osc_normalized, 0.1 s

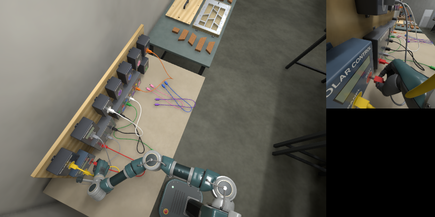R 721 -74 108, 54 -3 -84, -6 -100 0, 2, tips 14 36 123, 15 61 125, 7 45 62, -10 43 56, -22 42 51. Base. Camera 391 -96 1211, 5 -40 -91, -94 -32 9

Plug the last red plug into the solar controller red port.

[0.009, 0.000, 0.000, 0.000, 0.000, 0.000, 1.00, 0.000, 0.000, 0.000, 0.000, 0.000, 0.000, 0.000, 0.000, 0.000, 0.000, 0.000, 0.000, 0.000, 0.000, 0.000, 0.000, 0.000, 0.000]
